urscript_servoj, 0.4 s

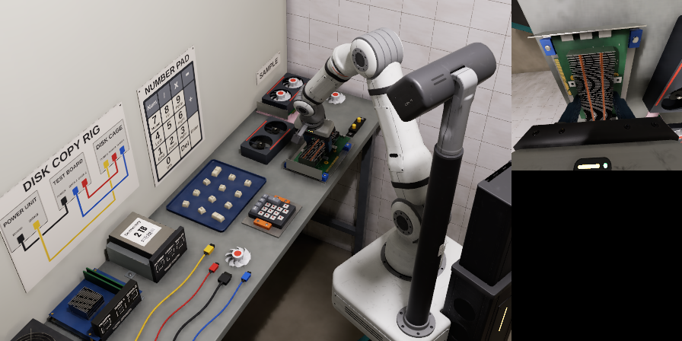R joints 6 25 118 -33 33 91, 536 -115 51, 10 -31 -95, 94 34 -1, 55. Torso joints 417. Base. Camera -601 993 1328, 60 -46 -66, -63 -77 -4
servoj([0.1027, 0.4294, 2.0630, -0.5679, 0.5835, 1.5849])
rq_move(127)
set_torso([0.417])
set_base([0.000, 0.000, 0.0000])

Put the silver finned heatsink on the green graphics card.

servoj([0.1025, 0.4478, 2.0733, -0.5990, 0.5554, 1.6307])
rq_move(152)
set_base([0.000, 0.000, 0.0001])
